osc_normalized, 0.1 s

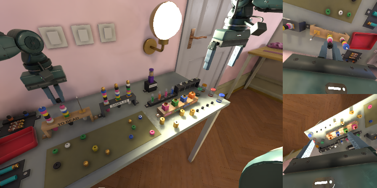R 439 -445 1031, 0 0 -100, 0 100 0, 110. L 548 177 924, 0 -1 -100, -25 97 -1, 17. Base. Camera 113 -26 1209, 77 -24 -59, -30 -96 0

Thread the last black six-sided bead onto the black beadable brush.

[0.000, 0.000, 0.000, 0.000, 0.000, 0.000, -1.00, 0.002, 0.000, -0.033, 0.000, 0.000, 0.000, 0.99, 0.000, 0.000, 0.000]
